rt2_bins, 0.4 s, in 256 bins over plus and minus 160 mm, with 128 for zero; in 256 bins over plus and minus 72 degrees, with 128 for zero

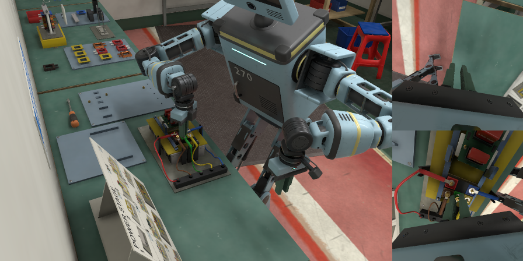R 419 -51 97, 0 0 -100, -95 -33 0, 9. L 400 393 144, 1 0 -100, 96 -28 1, 15. Base. Camera 1088 751 911, -53 -59 -61, -76 65 3

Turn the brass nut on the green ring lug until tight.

0 128 128 128 128 128 148 211 128 128 128 128 128 128 220 128 128 128
